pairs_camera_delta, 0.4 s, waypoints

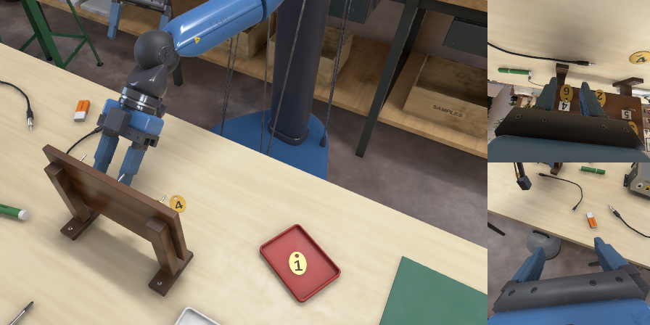R -238 -274 844, -22 97 10, -97 -21 -14, 94. L -228 23 656, -37 93 8, 87 38 -33, 44. Base. Camera 574, 0 -65 -76

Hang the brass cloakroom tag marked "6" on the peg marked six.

R: position x=+0 y=+0 z=+0 | L: position x=-12 y=+14 z=-13 rotation rx=-0.1 ry=+0.0 rz=+0.1 | base forward=+0 left=+0 turn_left=+0.0
